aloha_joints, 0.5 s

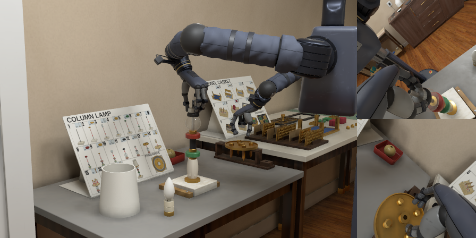R joints 75 72 -108 126 25 -60 88, 449 -296 132, 0 0 -100, 99 -15 0, 43, tips 15 18 125, 24 76 125, 6 76 125, -10 40 66, -21 39 60. L joints 100 19 -106 75 126 -110 -140, 484 121 296, 0 0 -100, 96 -28 0, 25, tips 20 -25 124, 23 -66 126, 6 -65 125, -10 -42 57, -22 -41 52. Torso joints 728. Base. Camera -208 1562 560, 45 -87 -19, -89 -46 0
[1.743, 0.331, -1.845, 1.315, 2.192, -1.917, -2.444, 0.26, 0.020, -0.025, 0.124, 0.023, -0.066, 0.126, 0.006, -0.065, 0.125, -0.010, -0.042, 0.057, -0.022, -0.041, 0.052, 1.317, 1.249, -1.889, 2.205, 0.440, -1.046, 1.532, 0.45, 0.015, 0.018, 0.125, 0.024, 0.076, 0.125, 0.006, 0.076, 0.125, -0.010, 0.040, 0.066, -0.021, 0.039, 0.060, 0.728, 0.000, 0.000, 0.000]

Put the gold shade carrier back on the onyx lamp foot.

[1.743, 0.330, -1.846, 1.316, 2.189, -1.920, -2.448, 0.10, 0.009, -0.042, 0.118, 0.023, -0.056, 0.123, 0.006, -0.057, 0.122, -0.010, -0.043, 0.056, -0.022, -0.042, 0.051, 1.254, 1.211, -1.894, 2.161, 0.372, -1.041, 1.604, 0.38, 0.015, 0.024, 0.124, 0.024, 0.073, 0.125, 0.006, 0.074, 0.125, -0.010, 0.040, 0.065, -0.021, 0.039, 0.058, 0.728, 0.000, 0.000, 0.000]
